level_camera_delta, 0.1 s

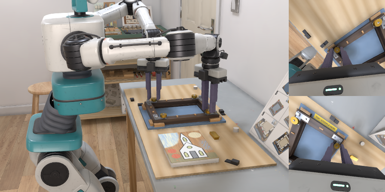R 239 502 1263, 0 100 0, 56 0 -83, 30. L 28 502 1413, 0 100 0, 95 0 -30, 30. Base. Camera 1350, -1 33 94, 100 3 0

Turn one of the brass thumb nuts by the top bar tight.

R500500500500501500491 L500500500500500500492 B500500500
